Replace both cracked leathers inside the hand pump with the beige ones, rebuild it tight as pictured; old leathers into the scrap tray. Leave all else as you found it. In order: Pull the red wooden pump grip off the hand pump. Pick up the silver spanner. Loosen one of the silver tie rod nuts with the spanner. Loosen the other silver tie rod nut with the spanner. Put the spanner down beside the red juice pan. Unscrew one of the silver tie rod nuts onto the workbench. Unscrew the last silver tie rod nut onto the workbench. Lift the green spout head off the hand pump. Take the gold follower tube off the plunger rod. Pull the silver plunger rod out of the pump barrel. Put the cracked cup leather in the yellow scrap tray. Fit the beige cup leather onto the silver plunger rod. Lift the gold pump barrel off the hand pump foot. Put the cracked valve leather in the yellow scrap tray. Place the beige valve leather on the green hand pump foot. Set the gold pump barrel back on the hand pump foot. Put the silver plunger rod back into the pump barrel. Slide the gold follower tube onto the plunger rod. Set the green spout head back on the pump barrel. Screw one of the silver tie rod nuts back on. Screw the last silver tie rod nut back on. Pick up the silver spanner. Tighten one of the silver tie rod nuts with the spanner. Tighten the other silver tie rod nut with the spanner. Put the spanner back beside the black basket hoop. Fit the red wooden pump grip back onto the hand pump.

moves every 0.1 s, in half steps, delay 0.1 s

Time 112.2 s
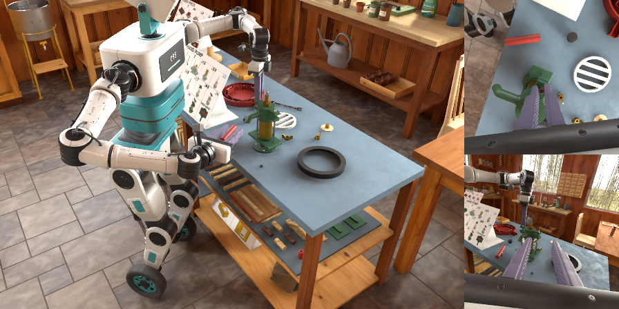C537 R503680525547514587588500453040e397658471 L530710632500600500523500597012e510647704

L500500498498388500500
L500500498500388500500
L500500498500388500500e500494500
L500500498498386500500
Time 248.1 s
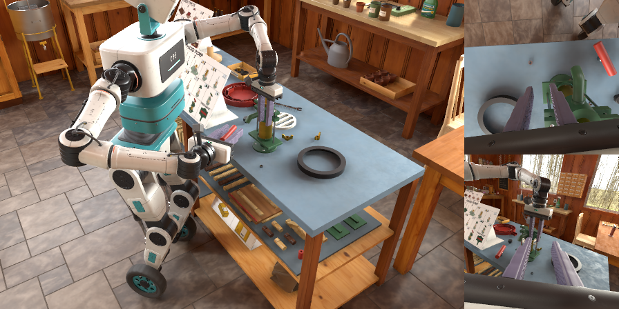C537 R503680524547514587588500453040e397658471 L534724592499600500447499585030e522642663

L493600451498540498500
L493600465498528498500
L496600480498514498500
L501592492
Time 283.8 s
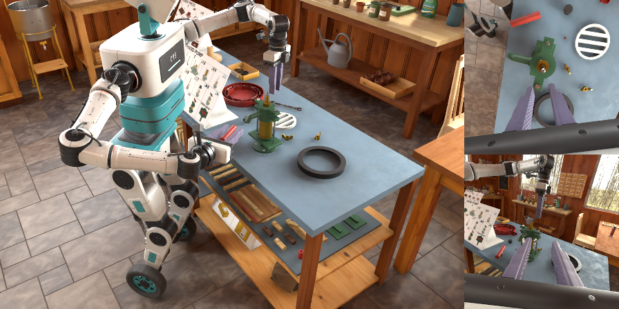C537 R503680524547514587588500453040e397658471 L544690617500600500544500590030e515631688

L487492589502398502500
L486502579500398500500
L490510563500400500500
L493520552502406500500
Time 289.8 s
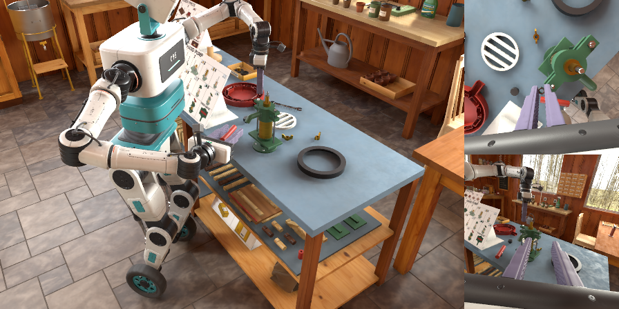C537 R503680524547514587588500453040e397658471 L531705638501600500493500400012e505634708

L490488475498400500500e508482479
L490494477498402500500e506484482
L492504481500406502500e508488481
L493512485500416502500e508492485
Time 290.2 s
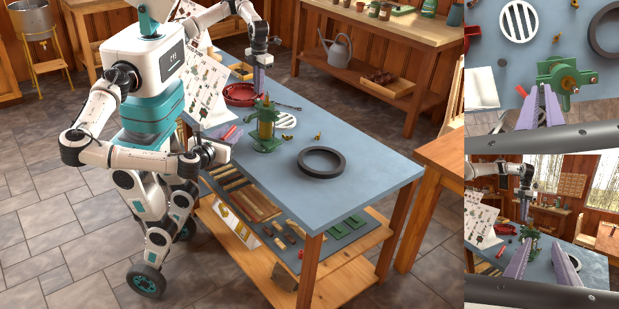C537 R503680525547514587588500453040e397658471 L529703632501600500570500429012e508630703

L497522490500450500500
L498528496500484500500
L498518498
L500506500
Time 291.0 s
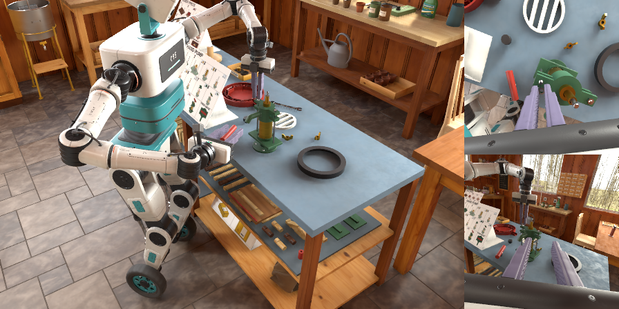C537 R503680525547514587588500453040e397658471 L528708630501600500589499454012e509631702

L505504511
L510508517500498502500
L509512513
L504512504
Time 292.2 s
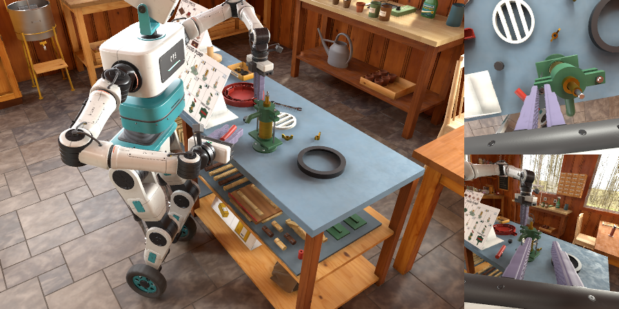C537 R503680525547514587588500453040e397658471 L530710632500600501540501409012e508633703

L500502500498614500500
L500502500498614500500e500504502
L500502500500614500500
L500502498500614500500
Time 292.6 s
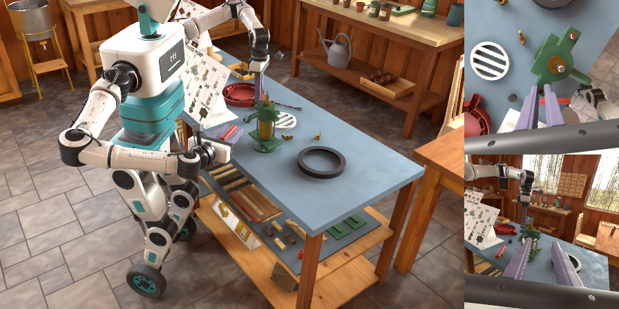C537 R503680524547514587588500453040e397658471 L530710632500600500446500416012e509635704

L500502498500612502500
L500502500500612502500e502506498
L500502500498614500500
L500502500498614500500
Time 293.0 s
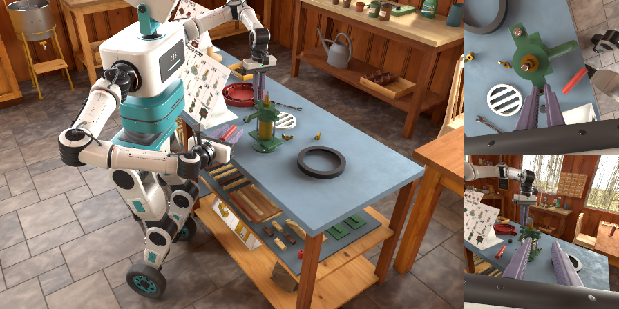C537 R503680524547514587588500453040e397658471 L530710632500600500401500487012e509637704

L500502500500614502500e502504496
L500502498500614502500
L500502500500612500500
L500502500500612500500
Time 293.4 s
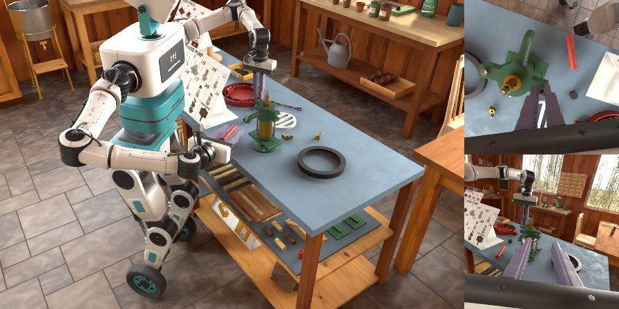C537 R503680525547514587588500453040e397658471 L530710632500600500426499568012e509639704

L500502500500614502500e502504498
L500502500500614502500
L500502500500614500500
L500502500500614500500e500502502
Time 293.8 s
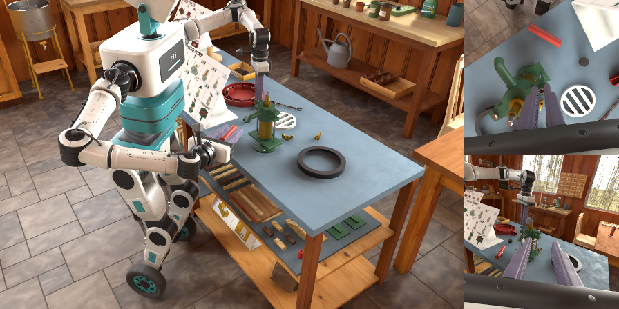C537 R503680524547514587588500453040e397658471 L530710632499600501505499600012e510640704

L500502500500612500500
L500502500500612500500
L500502500500606502510
L500502500500566502508
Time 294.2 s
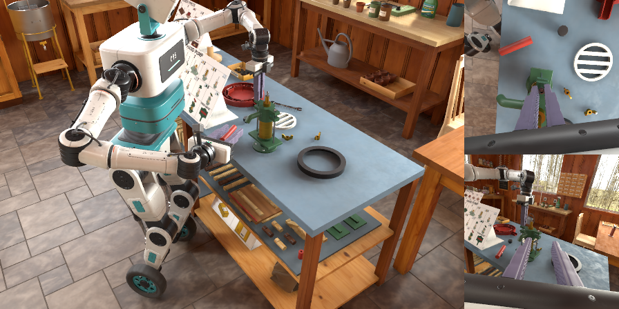C537 R503680524547514587588500453040e397658471 L530710632499600501578500562012e510641704

L500500500500522500500
L500500500
L500500500500492500500
L500500500500450500500e498490500
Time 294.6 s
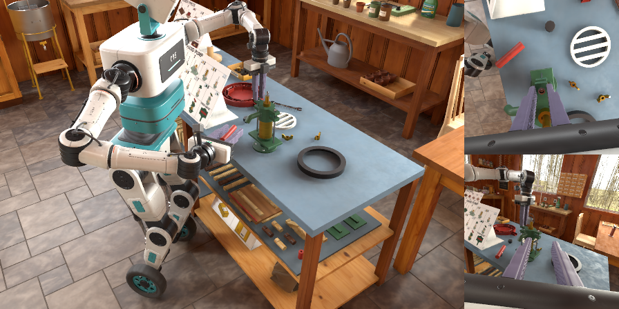C537 R503680524547514587588500453040e397658471 L530710632499600501583500556020e510642704

L500500500500408500500
L500498498500390500500
L500500500500386500500
L500500500500386500500e498492500
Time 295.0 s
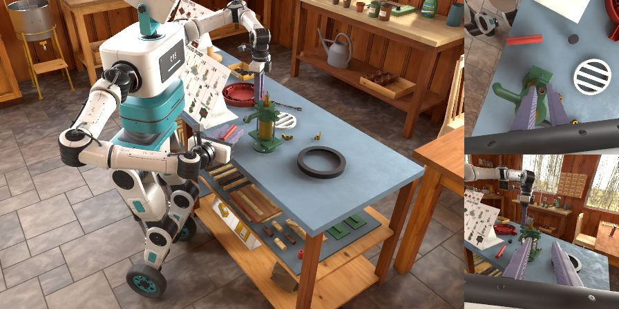C537 R503680524547514587588500453040e397658471 L530710632499600501519500598020e510640704

L500500500500388500500
L500500500500388500500
L500500500500386500500e498492502
L500500500500386500500
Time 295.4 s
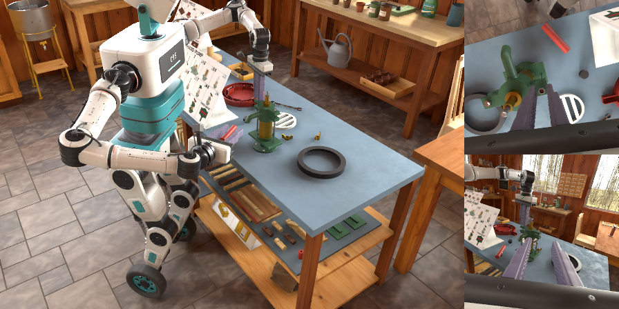C537 R503680524547514587588500453040e397658471 L530710632499600500446499584020e509639704

L500500500502386500500
L500500500502386500500
L500500500500388500500e498492500
L500500500500388498500
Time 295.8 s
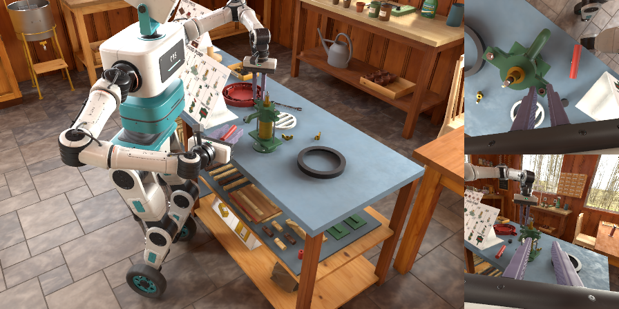C537 R503680524547514587588500453040e397658471 L530710632499600500400499502020e509638704

L500500500500386498500
L500500500500386500500e498492500
L500500500500386500500
L500500500500388500500
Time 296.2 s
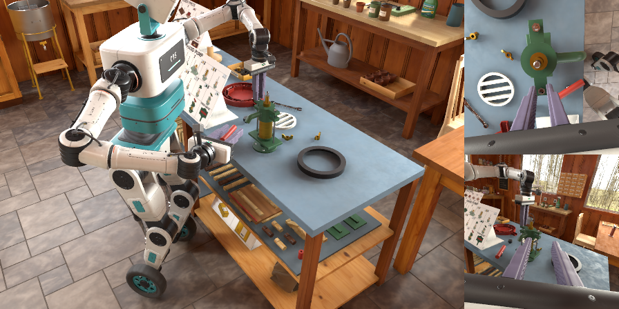C537 R503680524547514587588500453040e397658471 L530710632500600500435500424020e509636704

L500500500500388500500e498490498
L500500500502386500500
L500500498502386500500
L500500500500386500500
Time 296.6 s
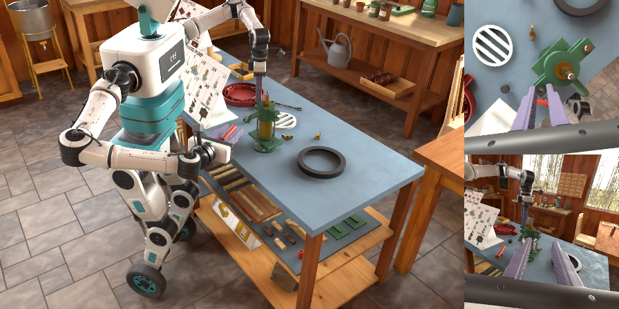C537 R503680524547514587588500453040e397658471 L530710632499600501516501401020e509634703

L500500502500386498500e498490498
L500500502500388500500
L500500500500396500480
L500500500502434500500
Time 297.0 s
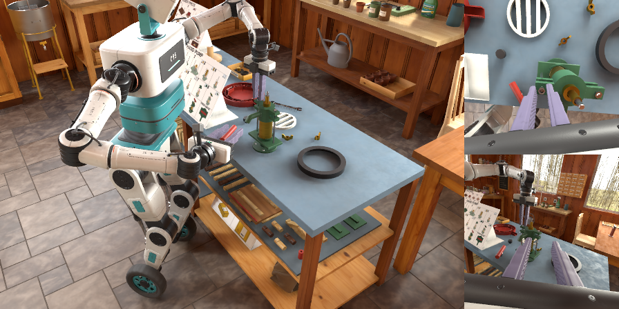C537 R503680524547514587588500453040e397658471 L530710632500600500579500439020e508633703

hold
L500500500500498500500
hold
hold
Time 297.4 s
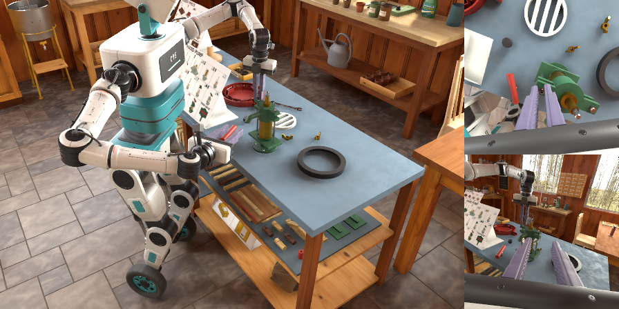C537 R503680524547514587588500453040e397658471 L530710632500600501589501455012e508633703

L500500500500508500500
L500500500500548500500e500498500
L500502500500592500500
L500502500498610500500
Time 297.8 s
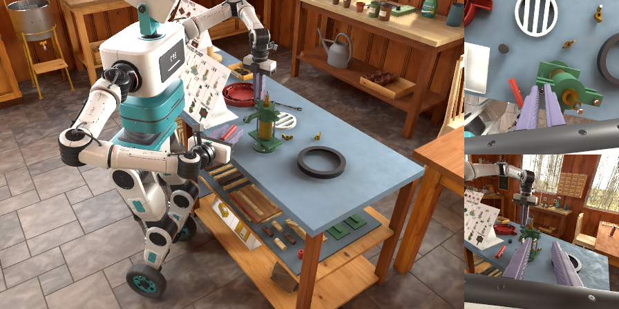C537 R503680525547514587588500453040e397658471 L530710632500600501567501426012e509633703

L500502500498612500500e497506506
L500502500500612500500
L500500500500614500500
L500500500500614502500
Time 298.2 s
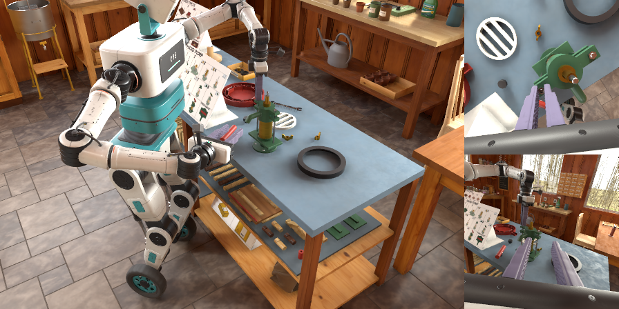C537 R503680524547514587588500453040e397658471 L530710632500600501486501401012e509635704

L500500500500614502500e500504504
L500500498498614500500
L500500498498612500500
L500500498498612502500
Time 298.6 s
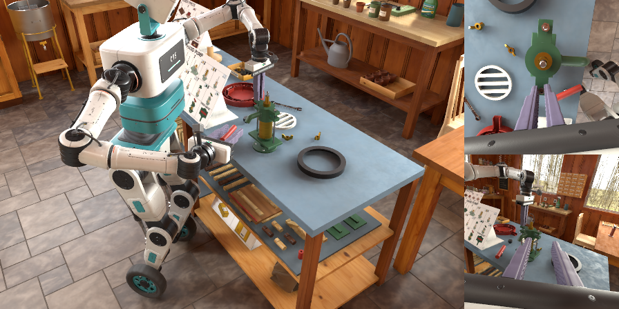C537 R503680525547514587588500453040e397658471 L530710632500600500416500447012e509637704

L500500498500614502500e502506500
L500500498500614500500
L500500498498614500500e500502500
L500500498498614502500
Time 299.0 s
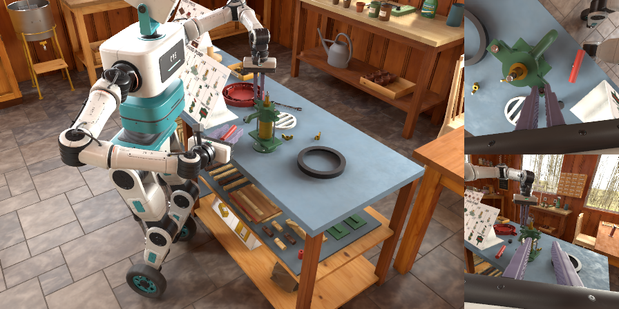C537 R503680525547514587588500453040e397658471 L530710632500600500405500531012e509638704

L500500498500612502500
L500500500500612500500
L500500500500614500500e500502502
L500500500500614500500
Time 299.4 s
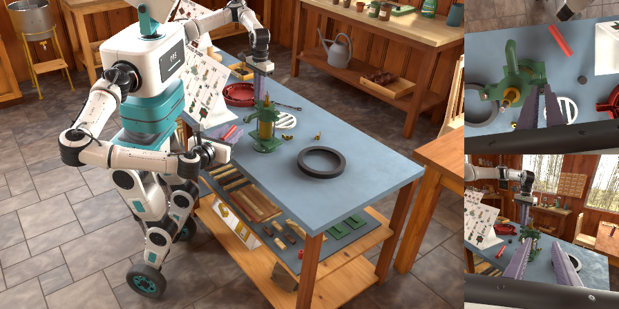C537 R503680524547514587588500453040e397658471 L530710632499600501462499593012e509639704

L500500500500614502500
L500500500500614502500
L500500500500612500500e500500500
L500500500500612500500
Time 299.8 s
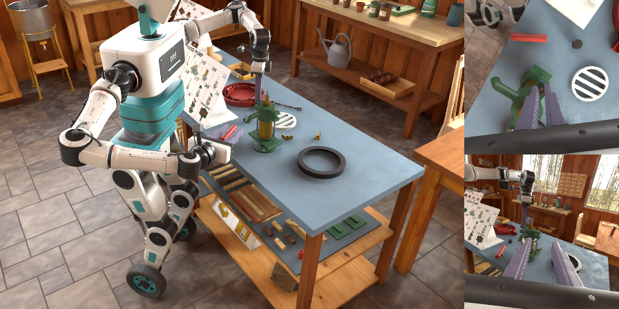C537 R503680524547514587588500453040e397658471 L530710632499600501546500589012e510640704

L500500500500606500510
L500500500500566500508
L500500500500522500500
hold
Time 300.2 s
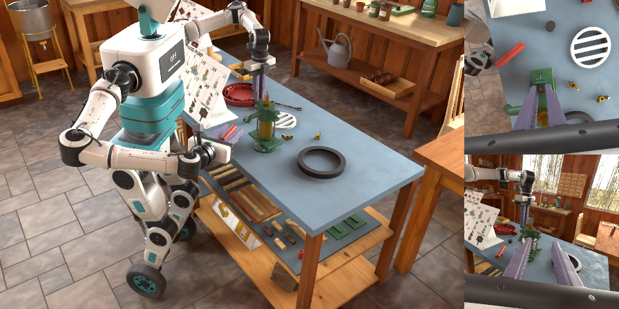C537 R503680525547514587588500453040e397658471 L530710632500600501584500554022e510641704

hold
hold
hold
hold
L500500500500452500500
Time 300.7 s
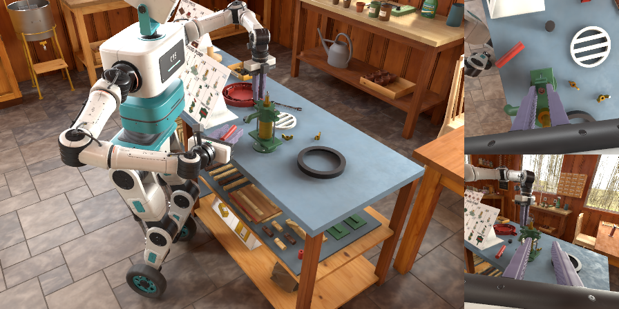C537 R503680524547514587588500453040e397658471 L530710632499600501584500555020e510641704

L500500500500404500500e498490502
L500500500500388500500
L500498500500386500500
L500500500500386500500
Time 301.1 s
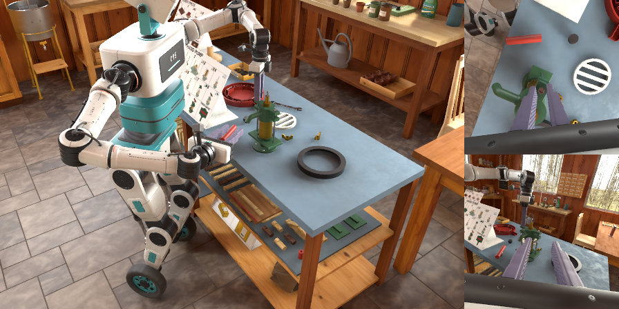C537 R503680524547514587588500453040e397658471 L530710632499600501530500595020e510640704

L500500500500386500500e498492500
L500500500500386500500
L500500498500388500500
L498500500500388500500e498490500
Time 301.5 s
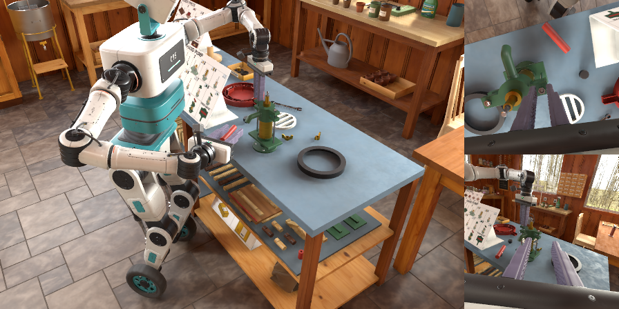C537 R503680524547514587588500453040e397658471 L530710632499600500446499584020e509639704

L500500500500386500500
L500500500500386500500
L500500500500386500500
L500500500502386500500e500494498
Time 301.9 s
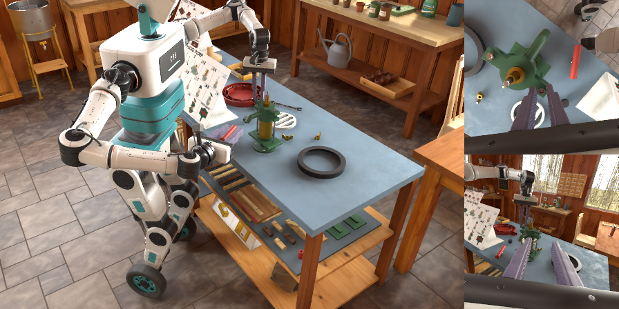C537 R503680524547514587588500453040e397658471 L530710632499600500400499502020e509638704

L500500500502388500500
L500500500500388498500e498490500
L500500500500386498500
L502498500500386500500
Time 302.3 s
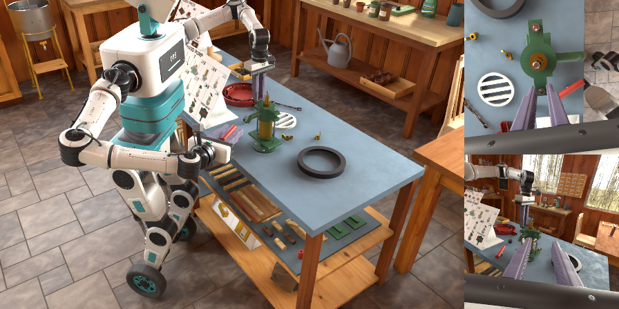C537 R503680524547514587588500453040e397658471 L530710632500600500434500425020e509636704

L500500500500386500500e498492498
L500500500500386500500
L500500500500388500500
L500500500500388500500e501490494
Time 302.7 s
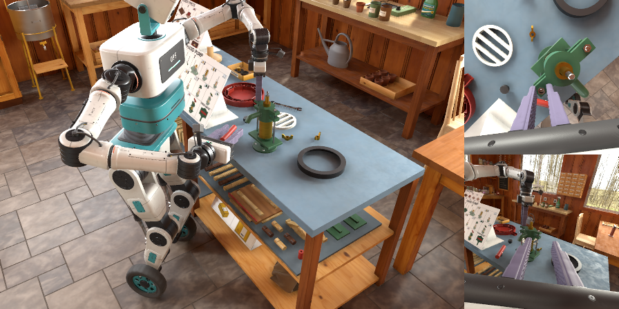C537 R503680524547514587588500453040e397658471 L530710632500600500515500401020e508635704

L500500500502386500500
L500500500502386500500
L500500500500394500480
L500500500500436500500
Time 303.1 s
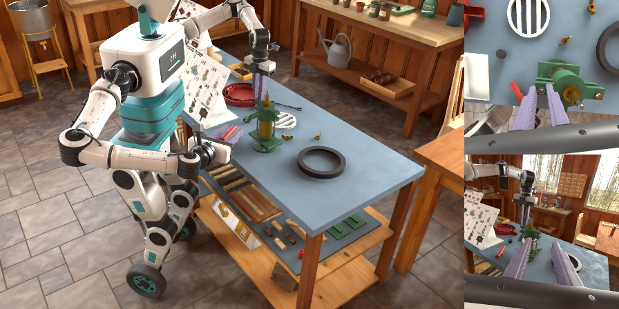C537 R503680524547514587588500453040e397658471 L530710632500600500585501447020e508633703

L500500502500478500500
hold
hold
hold
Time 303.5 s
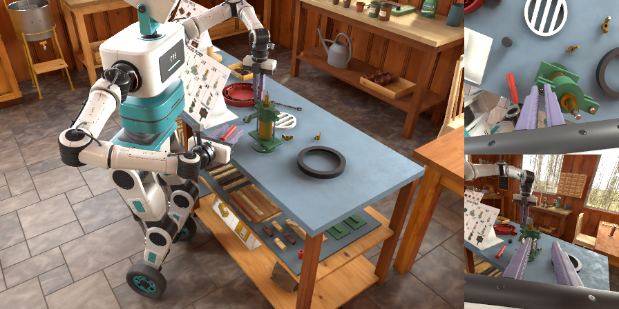C537 R503680524547514587588500453040e397658471 L530710632500600500589500455012e508633703

L500500500500510500500e501494494
L500500500500550500500e500496498
L500500500500592500500
L500500500500608500500
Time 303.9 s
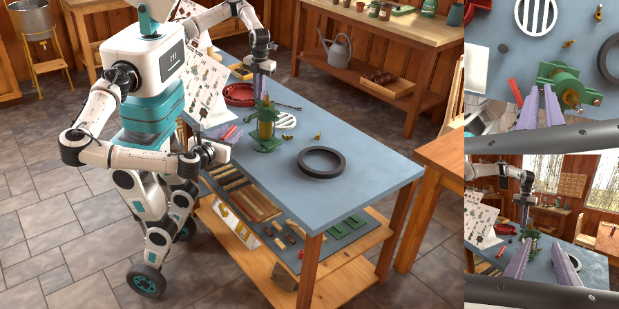C537 R503680524547514587588500453040e397658471 L530710632500600501567501426012e508633703

L500500500500612500500
L500500500500614500500e500504502
L500500500500614500500
L500500500498614500500
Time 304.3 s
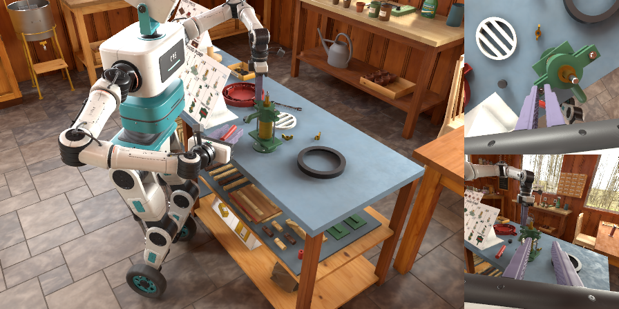C537 R503680524547514587588500453040e397658471 L530710632500600501486501401012e509635704

L500500500498612502500
L500500498500612500500e500502502
L500500498500614500500
L500500498500614500500
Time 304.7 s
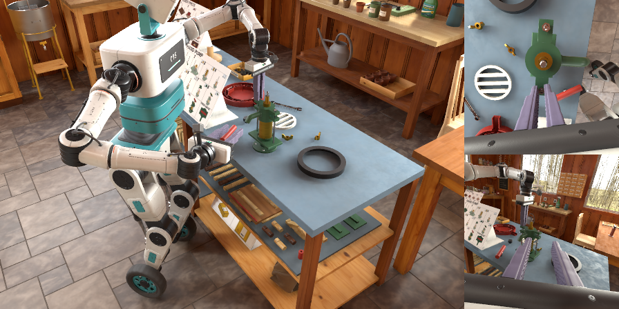C537 R503680525547514587588500453040e397658471 L530710632500600500415500447012e509637704

L500500498498614502500e500504502
L500500498498614502500
L500500498500612500500
L500500498500612500500
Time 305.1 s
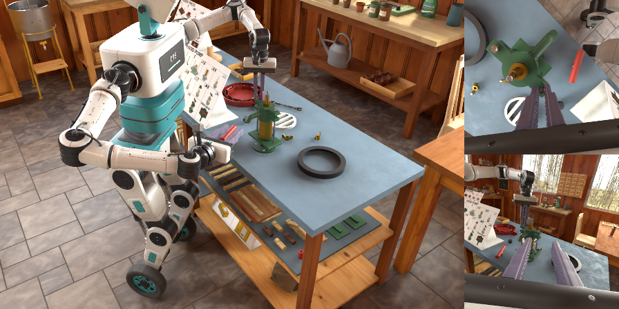C537 R503680525547514587588500453040e397658471 L530710632499600500405499530012e509638704

L500500498498614500500e500504502
L500500498498614502500
L500500500500614502500
L500500500500614500500
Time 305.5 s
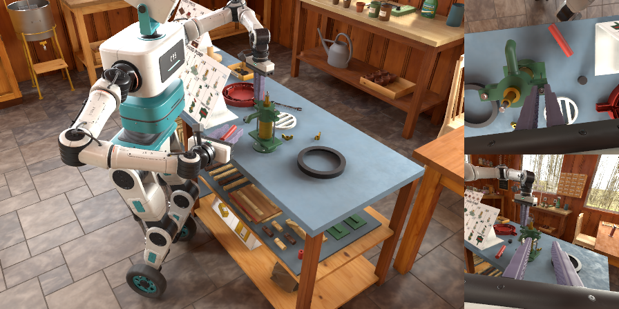C537 R503680525547514587588500453040e397658471 L530710632499600500462499593012e509640704

L500500500500614500500e500500500
L500500500500612500500
L500500500500612500500
L500500500500614500500
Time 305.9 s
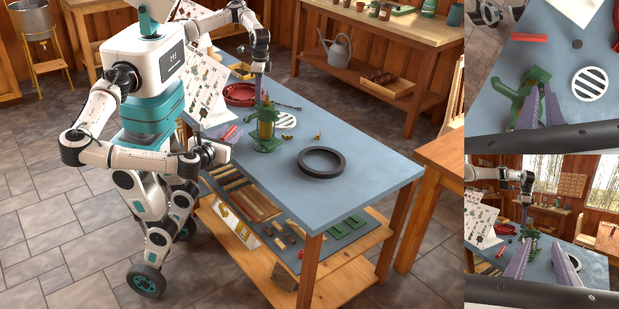C537 R503680524547514587588500453040e397658471 L530710632499600501546500589012e510641704

L500500500500606500510e500498500
L500500500500564500508
L500500500500522500500
hold
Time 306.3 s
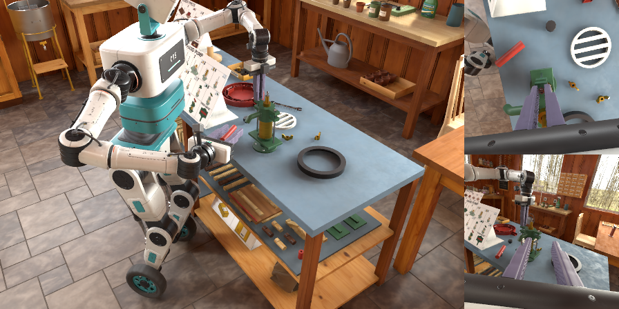C537 R503680524547514587588500453040e397658471 L530710632500600501584500554015e510641704

hold
hold
L500500500500492500500
L500500500500452500500
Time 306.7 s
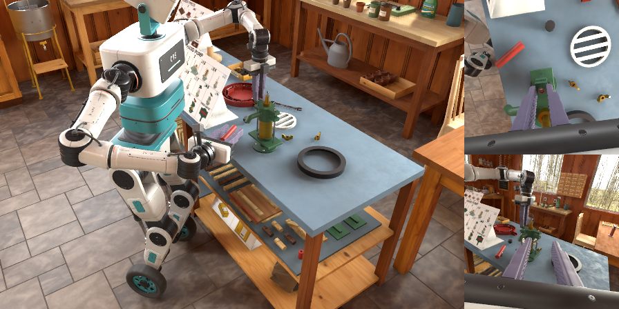C537 R503680524547514587588500453040e397658471 L530710632500600501583500556020e510641704

L500500500500408500500
L500500500500390500500
L500500500500386500500e498492502
L500500500500386500500
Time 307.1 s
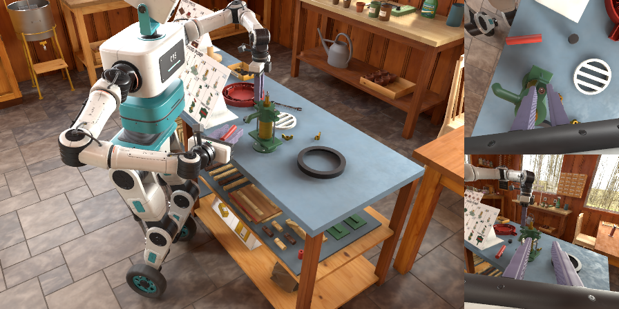C537 R503680524547514587588500453040e397658471 L530711632499600501519500598020e510640704

L500500500500388500500
L500500500500386500500
L500500500500386500500e498490500
L500500500500388500500
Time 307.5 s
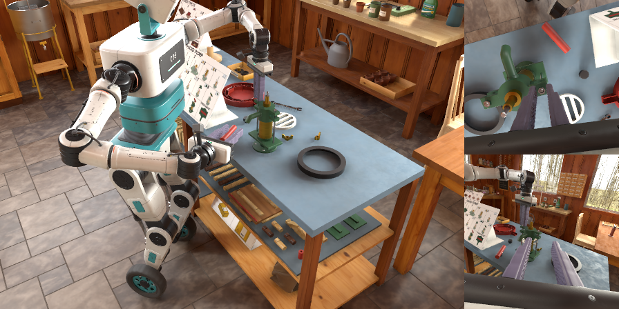C537 R503680525547514587588500453040e397658471 L530711632499600500437499578020e509639704

L500500500500388500500
L500500500500386500500
L500500500500386500500e498490498
L500500500500386500500
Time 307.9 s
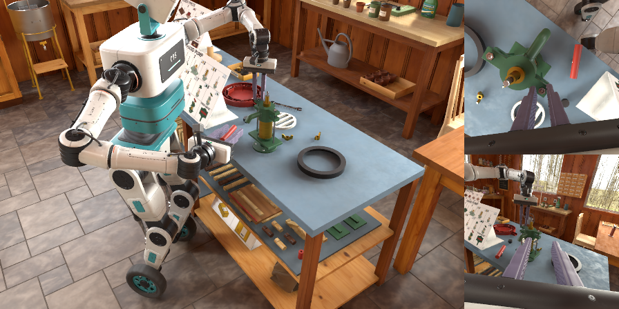C537 R503680525547514587588500453040e397658471 L530711632499600500400499502020e509638704

L500500498500386500500
L500500500502388500500
L500500500502388500500e500490498
L500500500500386498500
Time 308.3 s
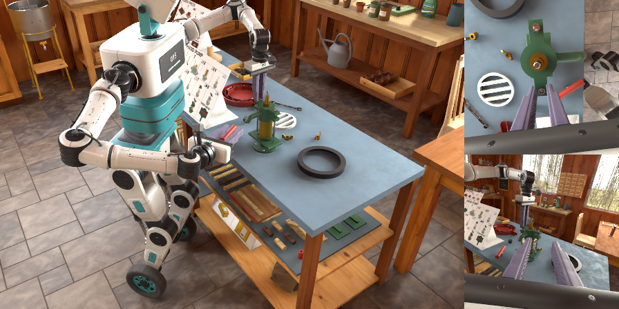C537 R503680524547514587588500453040e397658471 L530711632499600500434500425020e509636704

L500500500500386498500
L500500500500386500500e498490498
L500500500500386500500
L500498500500388500500
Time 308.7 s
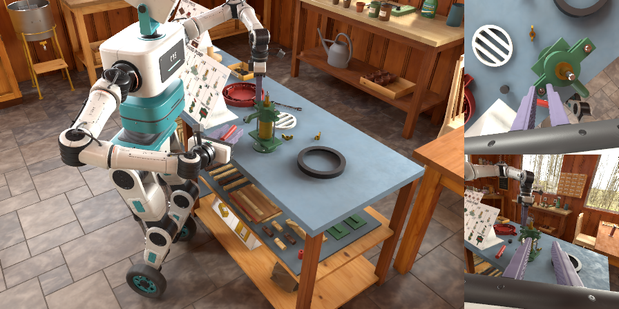C537 R503680525547514587588500453040e397658471 L530711632500600500505500400020e509635704

L500500502502388500500
L500500500502386500500e500488496
L500500500500394500480
L500500500500436500500
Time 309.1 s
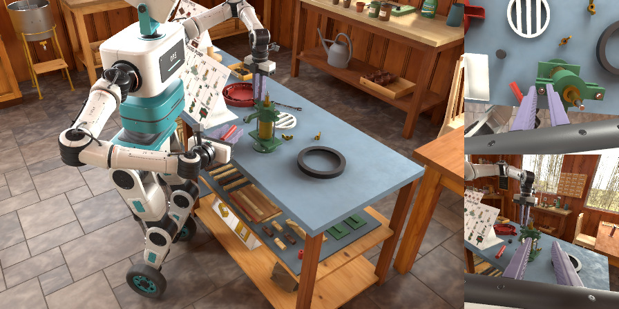C537 R503680524547514587588500453040e397658471 L530710632500600501584500446020e508633703

L500502500500478500500
L500500500
hold
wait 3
L500500500500548500500
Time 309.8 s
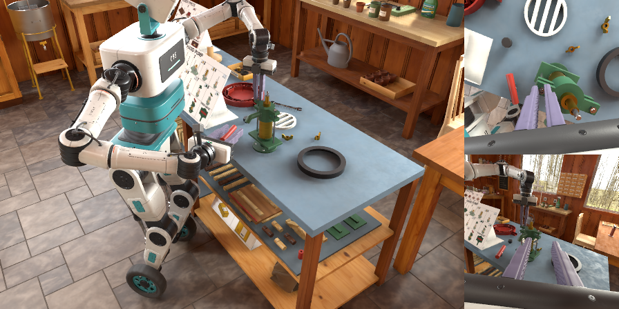C537 R503680524547514587588500453040e397658471 L530711632500600501589501455012e508633703

L500500500500598500500e500504500
L500500500500612500500
L500500500500612500500
L500500500500614500500
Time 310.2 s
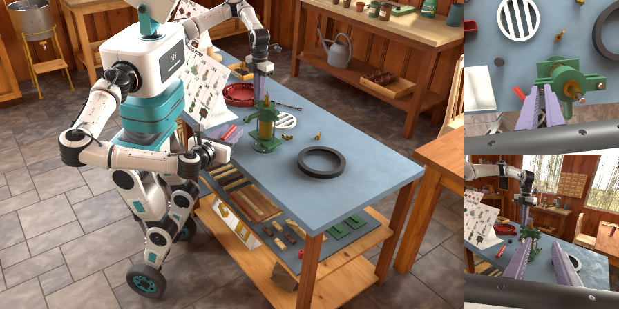C537 R503680524547514587588500453040e397658471 L530711632500600501540501408012e509635703

L500500500500614502500e500502504
L500500500498612502500
L500500500498612500500
L500500500500614500500
